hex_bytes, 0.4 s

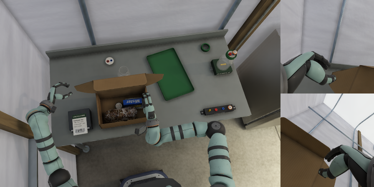R 56 1038 360, -30 31 90, 11 -93 35, 32, tips 13 19 104, 17 63 104, 4 64 104. L -312 1007 387, 75 51 42, 42 12 -90, 28, tips 13 -19 105, 18 -60 105, 3 -60 105. Base. Camera 1283, 3 94 35, 100 -4 0

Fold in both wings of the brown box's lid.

5588746F2AE59359CBA598008008008047EF80E7FD7E080F79577B85D74075B7B3A80800800800800800800800800800800800800
